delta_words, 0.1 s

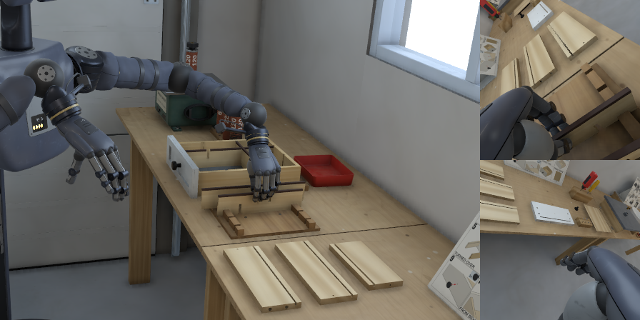R -237 523 1219, 0 100 0, 92 0 -39, 96, tips 15 -12 123, 21 106 124, 4 106 125, -13 107 122, -28 104 102. L 96 739 1716, 0 100 0, -33 0 94, 5, tips 14 -35 125, 21 -55 125, 4 -54 126, -13 -53 122, -27 -55 109. Camera 799, 2 35 94, 100 -7 0

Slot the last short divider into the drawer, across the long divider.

R right 0 L down 4 close 2t500499500i500503500m500500499r500501499l500502500
